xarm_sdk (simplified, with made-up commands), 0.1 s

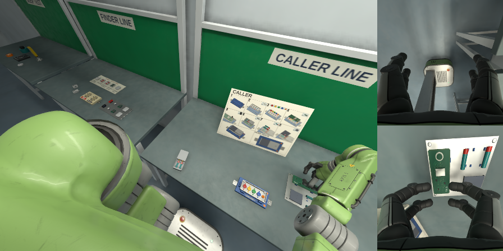R 578 -350 61, -1 6 -100, -100 3 1, 30, tips 18 -23 130, 18 23 130, -18 23 130, -18 -23 131. L 62 596 96, 0 0 -100, 99 -11 0, 126, tips 18 74 147, 18 -74 147, -18 -74 147, -18 74 147. Base. Camera 97 40 746, 53 33 -78, 52 -85 0
right.set_servo_cartesian([577.9, -350.3, 60.6, 179.6, 3.4, -91.8])
right.set_gripper_position(200)
right.move_thumb(18.4, -23.0, 130.3)
right.move_index(18.4, 22.8, 130.3)
right.move_middle(-18.4, 23.1, 130.5)
right.move_ring(-18.4, -22.8, 130.6)
left.set_servo_cartesian([61.8, 596.1, 96.0, -179.9, 0.1, 83.9])
left.set_gripper_position(850)
left.move_thumb(18.4, 74.0, 146.6)
left.move_index(18.4, -74.1, 146.5)
left.move_middle(-18.4, -74.1, 146.5)
left.move_ring(-18.4, 74.1, 146.5)
base.move(0.0, 0.0, 0.0)

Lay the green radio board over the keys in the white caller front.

right.set_servo_cartesian([583.7, -359.8, 54.6, 180.4, 2.9, -91.7])
right.set_gripper_position(197)
right.move_thumb(18.4, -22.9, 130.3)
right.move_index(18.4, 22.9, 130.2)
right.move_middle(-18.4, 23.2, 130.4)
right.move_ring(-18.4, -22.8, 130.5)
left.set_servo_cartesian([61.7, 596.3, 95.9, -180.0, 0.1, 83.9])
